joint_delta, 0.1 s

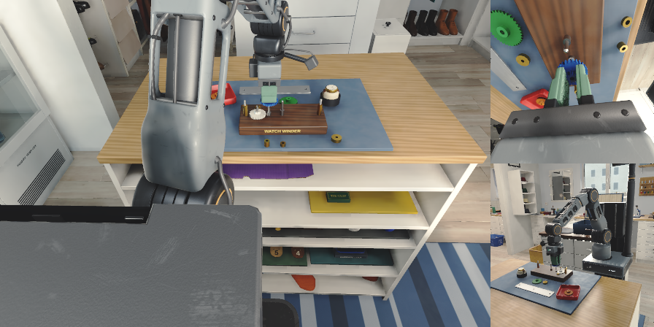R joints 16 19 105 0 55 -106, 478 -120 99, 0 0 -100, -100 -1 0, 15. Torso joints 457. Base. Camera -208 -115 503, 73 7 -68, 5 -100 -5

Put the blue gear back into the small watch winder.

R500509499500493500485 B500500500
